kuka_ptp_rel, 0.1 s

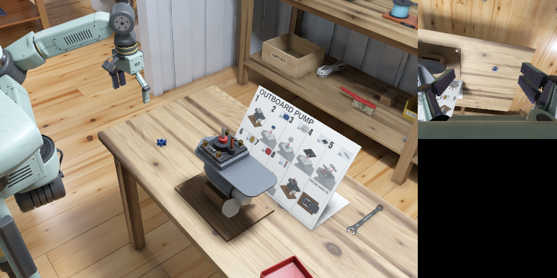R joints -76 113 65 105 61 106 142, 623 122 318, 0 0 -100, 0 100 0, 120. Torso joints 618. Base. Camera 2 -782 1008, 57 53 -63, 68 -73 0

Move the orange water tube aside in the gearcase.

PTP_REL {A1 -0.06, A2 -0.06, A3 0.00, A4 -0.04, A5 0.02, A6 0.01, A7 0.10}
SET_base({forward 0.0, left -9.4, turn_left -0.68})
